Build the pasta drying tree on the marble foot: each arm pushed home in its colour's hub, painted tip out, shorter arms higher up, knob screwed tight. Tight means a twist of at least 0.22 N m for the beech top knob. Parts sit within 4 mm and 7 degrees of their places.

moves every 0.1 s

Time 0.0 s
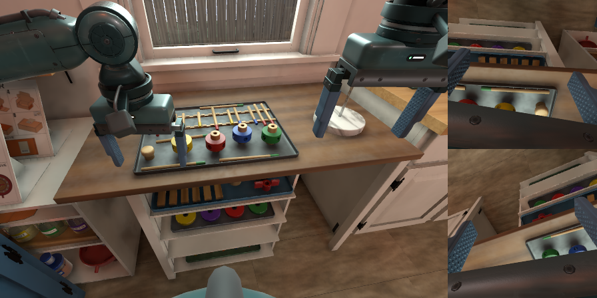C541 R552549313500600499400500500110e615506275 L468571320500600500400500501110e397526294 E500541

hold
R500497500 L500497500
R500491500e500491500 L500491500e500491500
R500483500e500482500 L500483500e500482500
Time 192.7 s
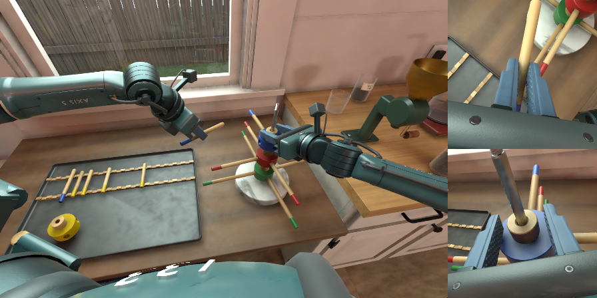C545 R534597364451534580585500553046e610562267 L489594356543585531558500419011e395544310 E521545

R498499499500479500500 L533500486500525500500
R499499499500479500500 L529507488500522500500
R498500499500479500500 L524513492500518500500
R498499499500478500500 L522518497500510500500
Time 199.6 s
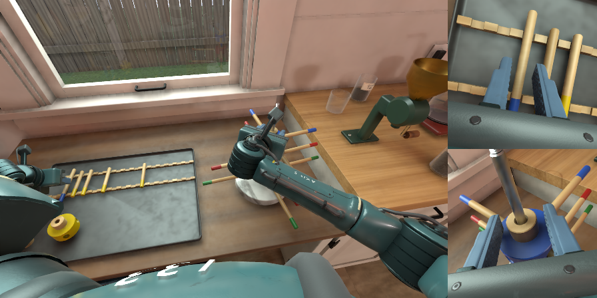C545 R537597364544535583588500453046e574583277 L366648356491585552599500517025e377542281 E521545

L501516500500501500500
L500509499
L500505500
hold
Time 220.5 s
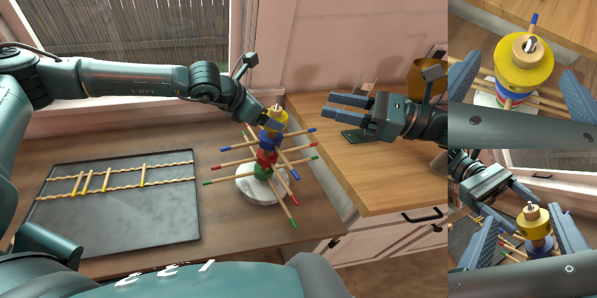C545 R556564347415510552552500585056e624532252 L531581359573560533541501409088e417540326 E521545

R486507512493498488500 L458494495497491501500
R484509514492497485500 L451507501496486502460e467500479
R484509514492497485500 L445518506495481503460e467503477
R484509513493497486500 L441525508494478503460e468506475
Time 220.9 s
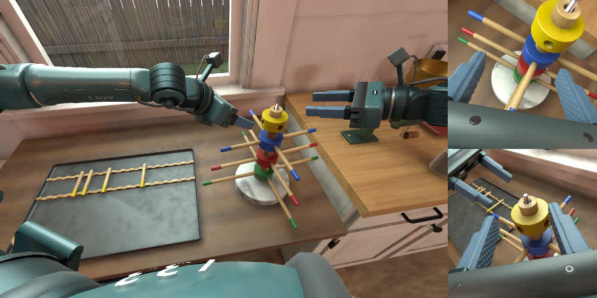C545 R550568353417533546548500588056e616521261 L510582359564563544558497419074e402540316 E521545

R483510512493498488500e476486521 L440528508493478503460
R482511512495498490500e480495518 L441529507493478503460
R481512512496499493500e482501518 L442531507494478504468
R480512512498500496500e483504517 L444534507494479504500
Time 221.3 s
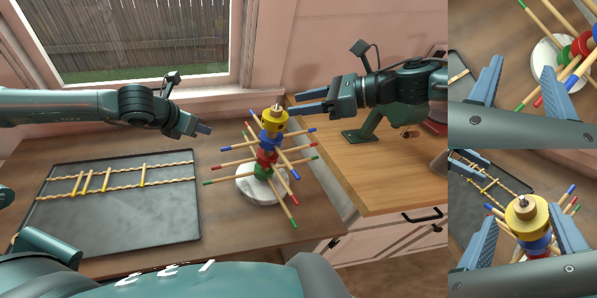C545 R542572358422548540545500589056e606517270 L484595363544571555582494443038e391542305 E521545

R480513511499500498500e484506516 L445536506494479503500
R482512509 L446538505495480503500
R486509507 L447539505495480503500
R492506504 L448539505495480503500
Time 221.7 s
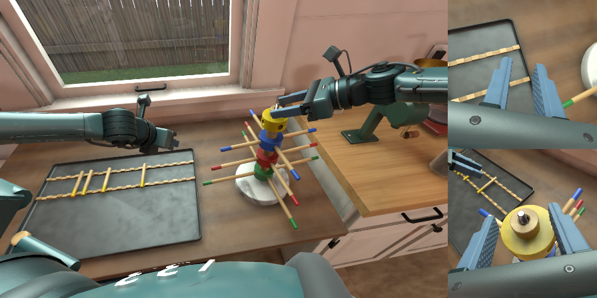C545 R534577362423550539545500589056e600520276 L460612365522577559596494472024e385545298 E521545

L448539505494480504500
L448539504494480504500
L447539504495480503500
L453535503496482503500
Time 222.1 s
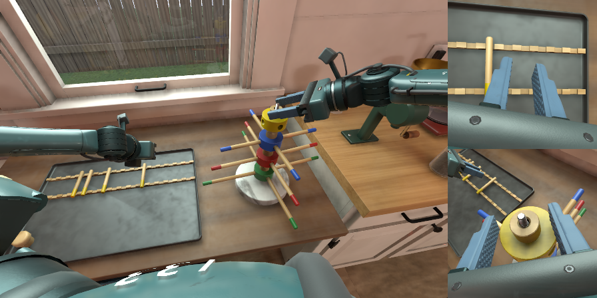C545 R533578362423550539545500589056e600521276 L437629368501583556600497503024e384547296 E521545

L465526502496486502500
L479515501497491501500
L492506501
hold
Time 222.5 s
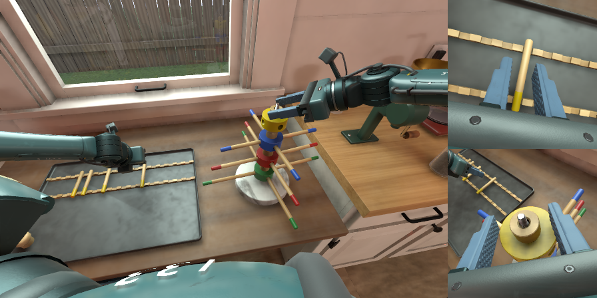C545 R533578362423550539545500589056e600521276 L426637368491585552599500517024e385548297 E521545

hold
R500500501
hold
hold
hold
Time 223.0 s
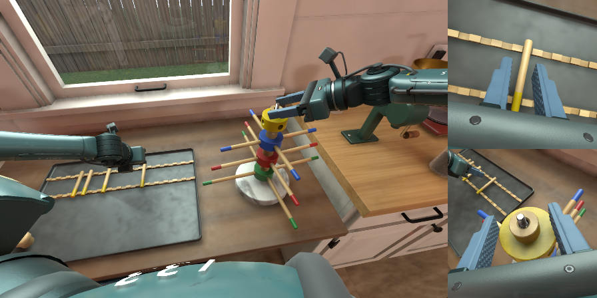C545 R533578363423550539545500589056e600521276 L426637368491585552599500517024e385548297 E521545

L502511500
R500501500 L504522500500501500500
R500502501 L505528500e511508514
R500502500 L504528501
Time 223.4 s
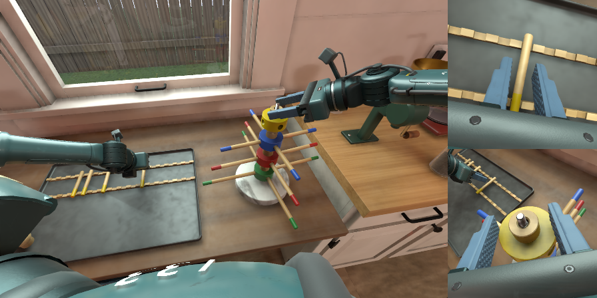C545 R534578363423550539545500589056e600521276 L428645368492585552599500516024e388551301 E521545

R500502500 L502522501
R500501500500500500464 L500518499
L500510500
R500500500 L501504500
